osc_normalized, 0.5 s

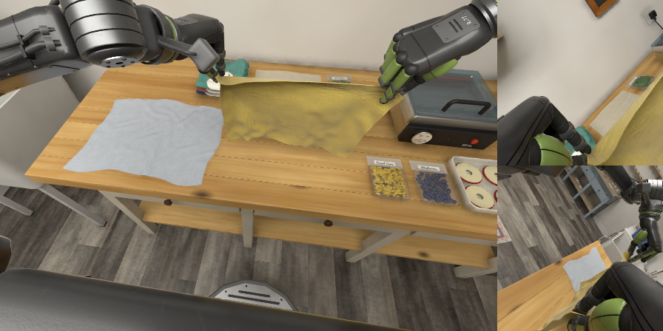R 460 -186 1154, 16 16 -97, -39 91 9, 0, tips 14 39 126, 17 50 125, 7 45 63, -10 43 56, -22 42 51. L 487 122 1156, 32 -12 -94, -89 31 -34, 0, tips 13 -37 125, 18 -50 125, 7 -45 64, -10 -43 57, -22 -42 51. Base. Head 8 56. Camera 105 9 1427, 55 8 -83, 14 -99 0

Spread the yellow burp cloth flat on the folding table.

[0.078, -0.005, -0.002, 0.002, -0.017, 0.000, 1.00, 0.000, 0.000, 0.000, 0.000, 0.000, 0.000, 0.000, 0.000, 0.000, 0.000, 0.000, 0.000, 0.000, 0.000, 0.000, 0.066, -0.004, -0.002, 0.000, 0.000, 0.000, 1.00, 0.000, 0.000, 0.000, 0.000, 0.000, 0.000, 0.000, 0.000, 0.000, 0.000, 0.000, 0.000, 0.000, 0.000, 0.000, -0.002, -0.002, 0.000, 0.000, 0.000]
